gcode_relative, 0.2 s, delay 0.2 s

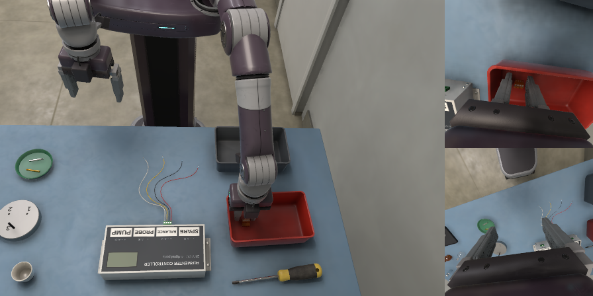R 411 -50 234, 0 0 -100, 0 100 0, 94. L 584 328 29, 0 1 -100, -12 99 1, 30. Camera 962 228 868, -56 3 -83, -7 99 8

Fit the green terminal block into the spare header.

T1 G91 G1 X-0.4 Y0.3 Z0.2
T2 G91 G1 X5.4 Y-26.7 Z24.1 A-0.1 B-1.1 C0.0 S29.9
